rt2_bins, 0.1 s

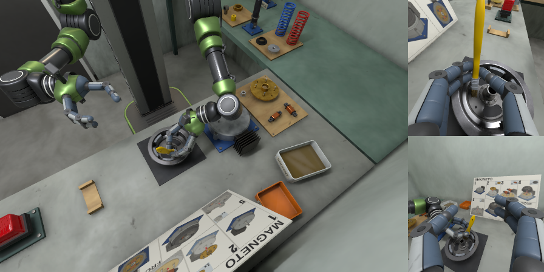R 498 -261 261, 91 41 0, 41 -91 0, 65, tips 0 -42 145, 12 41 146, -12 41 146. L 594 -147 61, 23 -85 -47, -97 -26 0, 5, tips 0 11 145, 12 -11 146, -12 -12 146. Base. Camera 884 -219 665, -40 28 -87, 54 84 1

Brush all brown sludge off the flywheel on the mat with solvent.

0 128 128 128 128 128 128 123 128 128 128 128 128 128 128 128 128 128 128 134 128 128 128 255 128 128 128 128 128 128 128 128 128 128 128 128
